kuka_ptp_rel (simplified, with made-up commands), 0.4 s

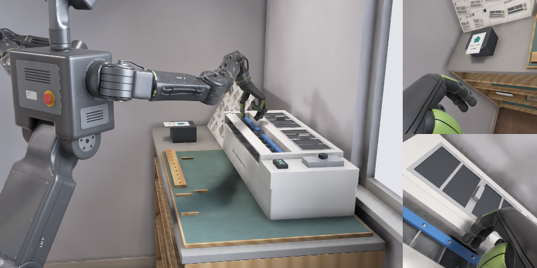R joints 80 22 -61 49 41 -91 64, 674 -273 205, -12 11 -99, 69 -70 -17, 37, tips 15 21 125, 24 73 125, 6 73 125, -10 41 65, -22 39 59. L joints 124 71 -119 136 64 -69 70, 410 251 249, 1 0 -100, -100 1 -1, 47, tips 15 -16 125, 24 -78 126, 6 -78 126, -10 -40 66, -21 -39 59. Torso joints 451. Base. Camera -948 -1238 639, 78 57 -26, 59 -80 1

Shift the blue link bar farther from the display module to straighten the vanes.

R: PTP_REL {A1 2.65, A2 -3.51, A3 2.52, A4 -11.26, A5 4.19, A6 -0.36, A7 -6.61}
